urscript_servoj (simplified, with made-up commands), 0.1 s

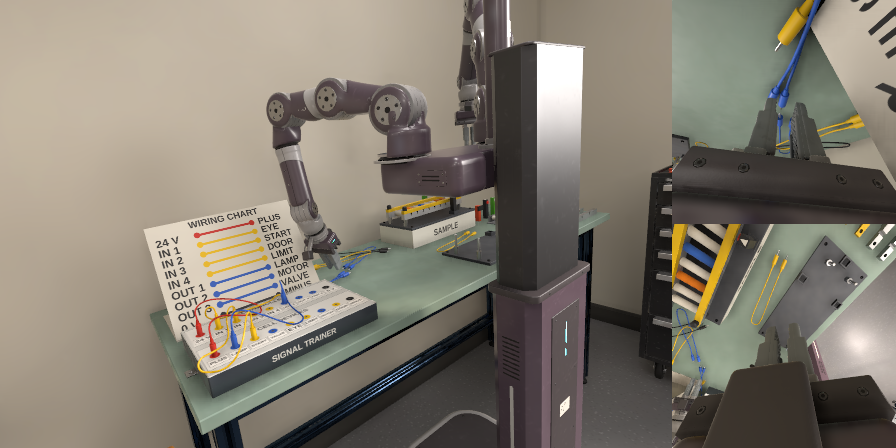R joints 42 13 5 123 0 39 3, 300 -399 1179, 1 0 -100, -70 -71 0, 13. L joints 22 73 6 111 -75 -30 -19, 382 202 873, 17 -45 -88, 94 35 0, 19. Torso joints 873. Base. Camera -532 777 1240, 82 -54 -22, -57 -82 -12
right: servoj([0.7256, 0.2316, 0.0814, 2.1458, 0.0083, 0.6755, 0.0474])
right: rq_move(220)
left: servoj([0.3822, 1.2678, 0.0969, 1.9360, -1.3072, -0.5203, -0.3298])
left: rq_move(203)
set_torso([0.873])
set_base([0.000, 0.000, 0.0000])

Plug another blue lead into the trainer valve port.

left: servoj([0.3814, 1.2815, 0.0985, 1.9221, -1.3044, -0.5209, -0.3331])
